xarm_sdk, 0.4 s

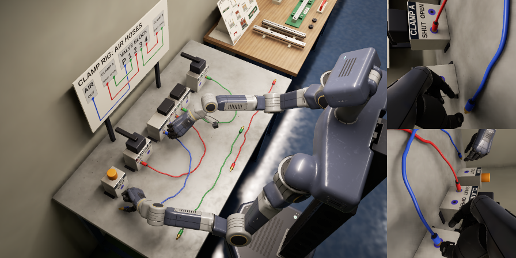R 640 47 85, 66 1 -76, -1 100 0, 16, tips 15 25 124, 15 69 125, 7 43 74, -10 40 66, -21 39 60. L 630 427 41, 58 39 -71, -56 83 0, 17, tips 15 -25 125, 15 -70 126, 7 -44 74, -10 -40 66, -22 -39 59. Base. Camera 151 768 1357, 27 -51 -82, -87 -49 2
right.set_servo_cartesian([640.2, 47.3, 84.6, -179.9, 41.0, -179.2])
right.set_gripper_position(142)
right.move_thumb(14.7, 25.2, 124.0)
right.move_index(14.8, 69.0, 125.2)
right.move_middle(6.6, 43.5, 74.1)
right.move_ring(-10.2, 40.2, 65.7)
right.move_little(-21.3, 38.9, 59.6)
left.set_servo_cartesian([630.4, 427.3, 41.4, -180.0, 44.7, -145.9])
left.set_gripper_position(147)
left.move_thumb(15.2, -25.0, 124.8)
left.move_index(15.1, -69.6, 126.0)
left.move_middle(6.5, -43.7, 73.9)
left.move_ring(-9.9, -40.2, 65.9)
left.move_little(-21.5, -39.3, 59.5)
base.move(0.0, 0.0, 0.0)

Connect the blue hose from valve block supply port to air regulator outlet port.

right.set_servo_cartesian([640.2, 47.5, 84.6, -179.9, 41.0, -179.2])
right.set_gripper_position(140)
right.move_thumb(14.6, 25.3, 124.0)
right.move_index(14.6, 68.5, 125.1)
right.move_middle(6.5, 43.7, 74.3)
right.move_ring(-10.3, 40.1, 65.7)
right.move_little(-20.9, 38.9, 59.6)
left.set_servo_cartesian([628.5, 431.4, 39.2, -180.0, 44.9, -145.0])
left.move_thumb(15.5, -25.1, 125.0)
left.move_index(15.6, -69.3, 126.0)
left.move_middle(6.5, -43.7, 74.0)
left.move_ring(-9.9, -39.4, 65.3)
left.move_little(-21.1, -38.6, 58.6)
base.move(0.1, 0.0, 0.0)
